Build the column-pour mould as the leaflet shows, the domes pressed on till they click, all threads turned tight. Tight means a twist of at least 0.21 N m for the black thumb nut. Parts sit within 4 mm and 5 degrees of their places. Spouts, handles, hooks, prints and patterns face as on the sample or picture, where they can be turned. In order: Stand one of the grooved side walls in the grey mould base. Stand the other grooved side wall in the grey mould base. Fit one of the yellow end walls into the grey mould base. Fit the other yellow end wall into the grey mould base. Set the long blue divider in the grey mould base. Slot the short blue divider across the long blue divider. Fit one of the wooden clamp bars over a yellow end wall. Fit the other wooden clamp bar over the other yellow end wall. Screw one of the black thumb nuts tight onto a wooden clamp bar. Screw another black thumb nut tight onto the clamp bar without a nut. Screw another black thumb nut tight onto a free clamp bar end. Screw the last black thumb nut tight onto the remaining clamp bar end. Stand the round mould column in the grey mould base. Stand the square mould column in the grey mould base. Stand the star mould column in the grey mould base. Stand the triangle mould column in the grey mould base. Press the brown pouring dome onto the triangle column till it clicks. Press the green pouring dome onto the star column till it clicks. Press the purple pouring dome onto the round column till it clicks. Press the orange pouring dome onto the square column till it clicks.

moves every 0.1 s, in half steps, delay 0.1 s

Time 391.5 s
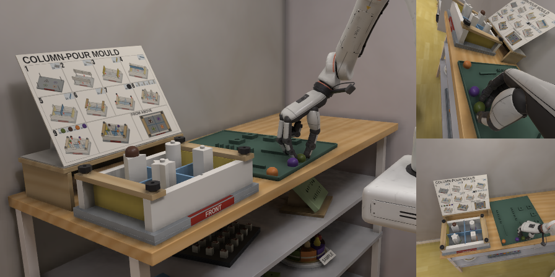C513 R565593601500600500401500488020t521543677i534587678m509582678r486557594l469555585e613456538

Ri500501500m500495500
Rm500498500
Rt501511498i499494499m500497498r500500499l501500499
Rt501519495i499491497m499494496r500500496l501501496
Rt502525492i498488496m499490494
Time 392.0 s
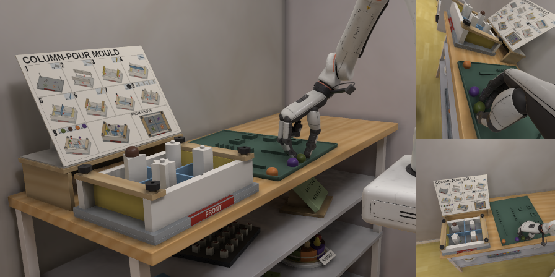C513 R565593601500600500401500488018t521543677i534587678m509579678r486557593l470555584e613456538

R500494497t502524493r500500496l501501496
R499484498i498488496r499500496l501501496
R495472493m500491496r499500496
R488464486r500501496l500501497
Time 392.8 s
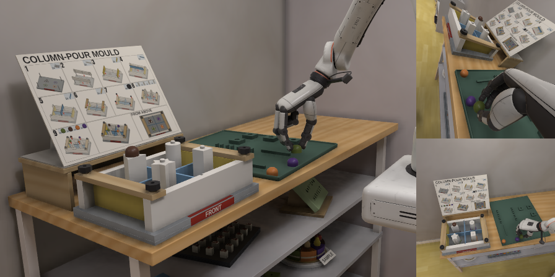C513 R559582595500600500401500489016t521546676i534588678m509579678r486558583l470558575e613450527

R437460435498504501500t502521494l500501497
R429464428498506501500r499502498
R428466423498506501500
R427466422498506501500
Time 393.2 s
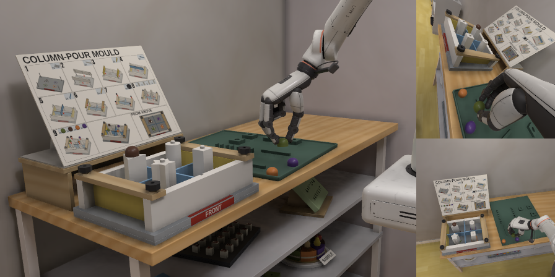C513 R545574581501600500400501493016t521546676i534588678m508579678r486559580l469559572e613446513

R427466424
R427466424500504503500
R426466423500506503500
R427466424500506503500
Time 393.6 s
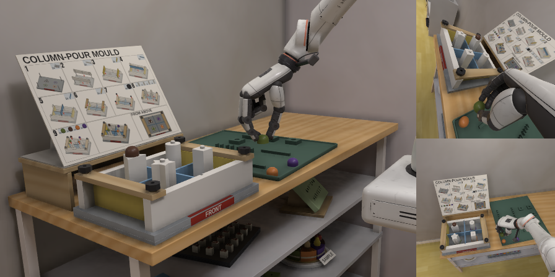C513 R529567565501600500400501497016t521546676i534588678m508579678r486560580l469559572e614444503

R427466424498506501500
R428468423498506501500
R427468424500506503500
R427468424500506503500
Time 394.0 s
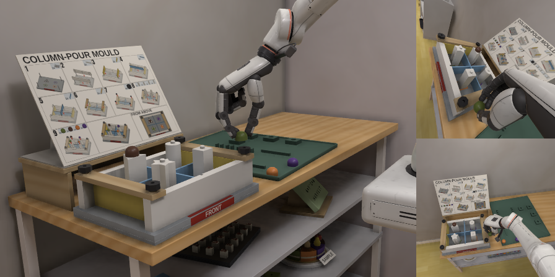C513 R513560548502600500400502502016t521546676i534588678m508579678r486560580l469559572e615443498

R427472424
R426476423498504501500
R426480423498506501500
R426484423500506503500
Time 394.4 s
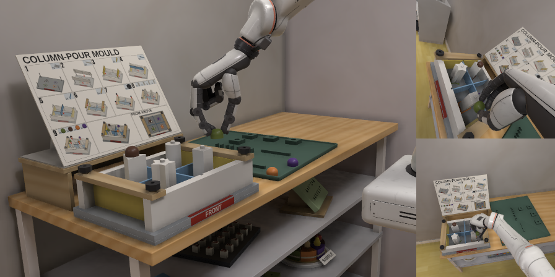C513 R497555532502600500400502505016t521546676i534588678m508579678r486560580l469559572e612443497

R427492424498506504500
R428498426498506504500
R434504431498506501500
R443508440
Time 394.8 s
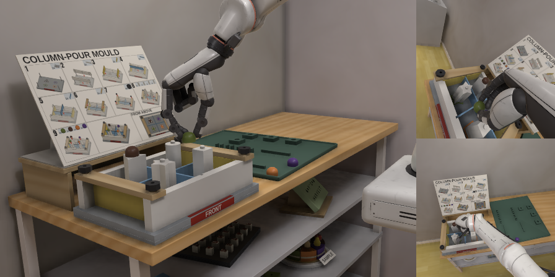C513 R480554515501600500400501510016t521546676i534588678m508579678r486560580l469559572e603445496

R454510452500504503500t502521493i497485495r500501499
R466510465
R479508478
R489506488498502501500
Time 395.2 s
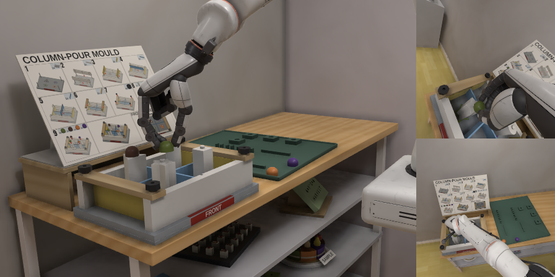C513 R471556506501600500401501512016t521546676i534588678m508579678r486561579l469559572e596447495

hold
hold
R504498502500500503500
R503498500
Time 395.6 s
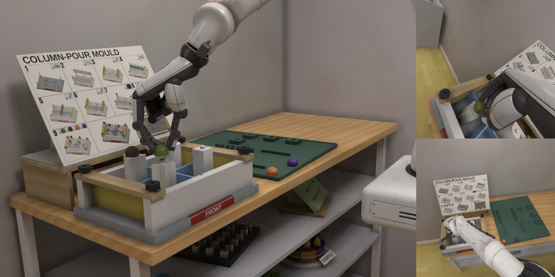C513 R470557505501600499401501513016t521546676i534588678m508578678r486561579l469559572e595447495

hold
hold
R504500502
R503504505
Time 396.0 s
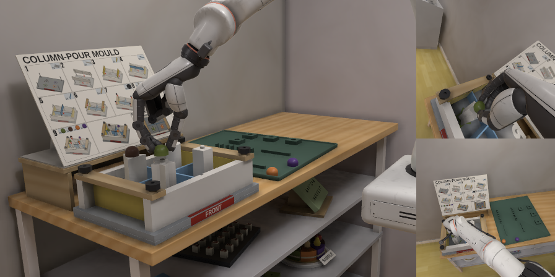C513 R470557504500600499401500513016t521546676i534588678m508578678r486561579l469559572e595447495

R503510505
R502512503t501521493m500491496
R501512502
R503510500
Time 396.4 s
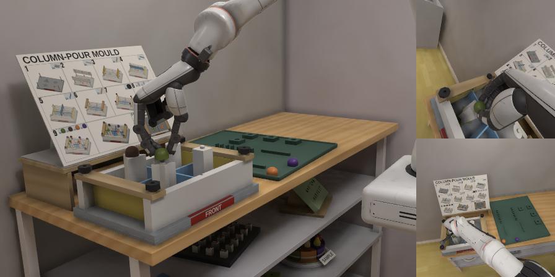C513 R469560505500600499401500513015t521546676i534588678m509579678r486561579l469559572e594447495

R504510502
R504512499
hold
hold
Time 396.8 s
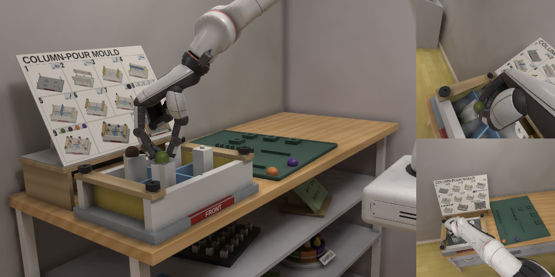C513 R469561505500600499401500513016t521546676i534587678m509578678r486561579l469559572e594448495

hold
R503504500
R503506500t503525492i497483495m499490495r500501500
R503512500t504534487i497479492m499486492
R504520499t504535486m499485492
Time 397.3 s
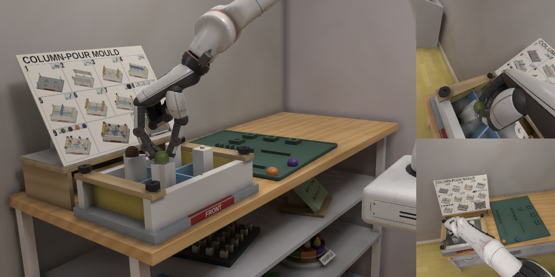C513 R469561505500600499401500513015t521546676i534587678m508578678r486561579l469559572e593448495

R506526501
R506532501500500497500t505536486i496482494m499484492
R506534501
R504536499
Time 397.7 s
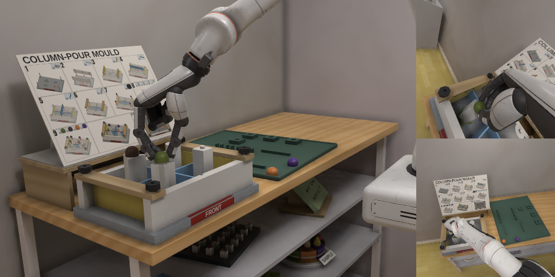C513 R469562505499600500401499513012t520547676i535587678m508573676r486561579l469559572e593448495

hold
R506536501
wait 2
R506526501
R506516501
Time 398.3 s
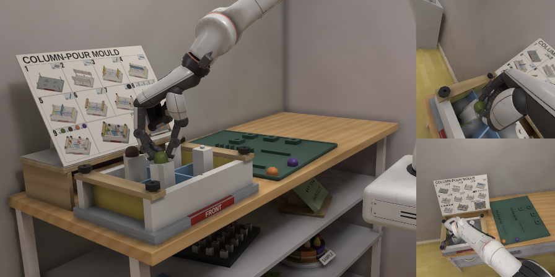C513 R469562505499600499401499513012t520547676i534587678m508573676r486561579l469559572e593448496

R506506501
R506498501
R506490501
R504484502i496479493
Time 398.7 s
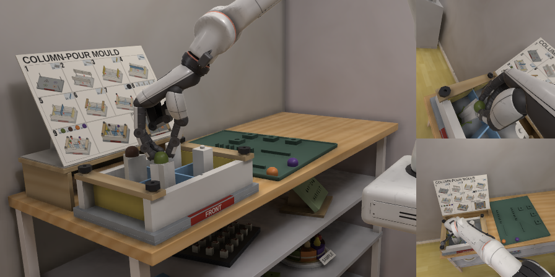C513 R470561505500600499401500513012t521549676i535589679m508574677r486561579l469559572e594448495

hold
R503492500
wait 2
R504498502
R504502502
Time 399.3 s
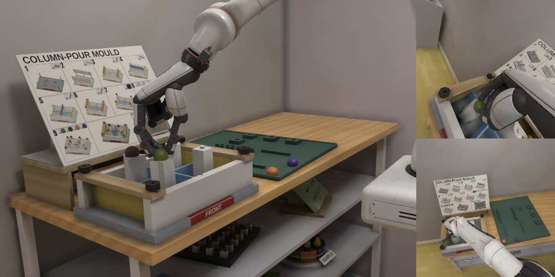C513 R469560505500600499401500513012t521549676i535589679m508574677r486561579l469559572e594447495

R503506500
R504508499
R504506499
R504504502
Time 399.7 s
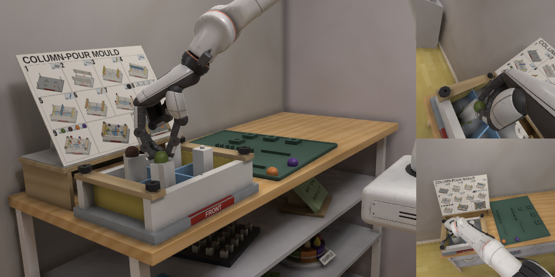C513 R469561505500600499401500513012t521549676i535589679m508574677r486561579l469559572e594448495

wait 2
Rt503525491i497484494m500490494
Rt501509498i499494499m500497498
Rt500499500i500501500m500501500
Rt500499500i500501500m500502500
R503502500t500499500i499502500m500503500
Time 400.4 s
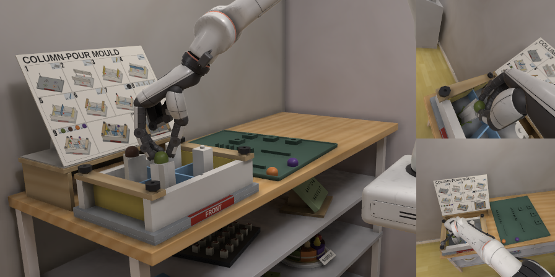C513 R470561505500600499401500513014t521547676i535590679m508575677r486561579l469559572e593448495

Rt500499500i499502500
Rt500495500i499505500m500509501r500499502l500499502
Rt500489500i499509499m500521501
Rt501488500i499506499m501521501r500497508l501497507
